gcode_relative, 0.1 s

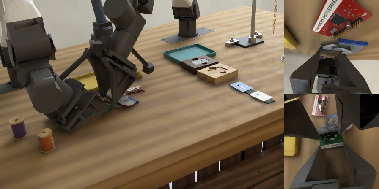R 347 -203 874, -7 57 -82, 99 13 0, 54. L 341 -169 879, 11 -69 -72, 99 13 3, 47. Camera 1060 -512 1265, -77 46 -44, 55 83 -8

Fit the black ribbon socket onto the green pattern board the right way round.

T1 G91 G1 X0.0 Y0.0 Z0.0 A0.0 B0.0 C0.0 S50.3
T2 G91 G1 X0.7 Y-1.5 Z1.1 A-0.4 B-0.2 C-0.1 S43.7
